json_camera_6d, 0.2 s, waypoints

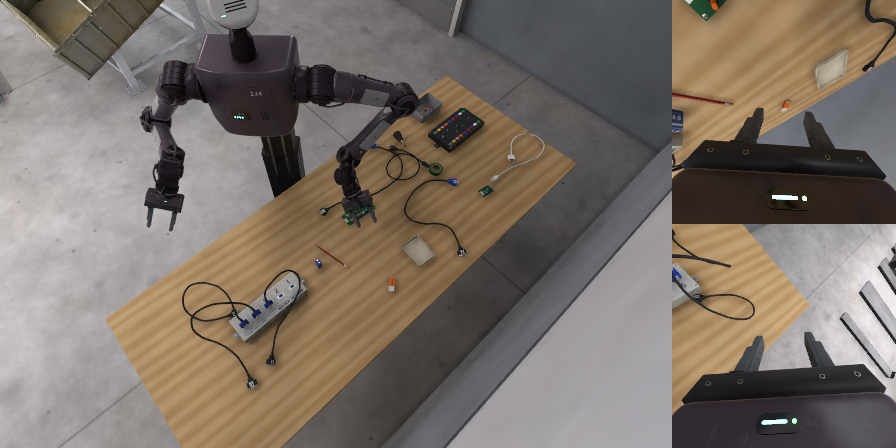R -588 4 1319, -34 84 42, -92 -20 -34, 58. L 120 -8 1553, 41 83 38, 90 -30 -33, 58. Base. Camera 1505, -2 -48 -88
{"right": {"position": [-0.588, 0.004, 1.319], "rotation": [0.204, 0.506, -0.838, -0.918, -0.197, -0.343], "gripper": 0.058}, "left": {"position": [0.120, -0.008, 1.553], "rotation": [0.158, -0.476, 0.865, 0.898, -0.296, -0.327], "gripper": 0.058}, "base": [0.000, 0.000, 0.000]}

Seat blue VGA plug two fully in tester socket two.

{"right": {"position": [-0.588, 0.004, 1.319], "rotation": [0.198, 0.505, -0.840, -0.920, -0.201, -0.337], "gripper": 0.058}, "left": {"position": [0.165, -0.037, 1.571], "rotation": [0.303, -0.572, 0.762, 0.824, -0.245, -0.511], "gripper": 0.058}, "base": [0.000, 0.000, 0.000]}
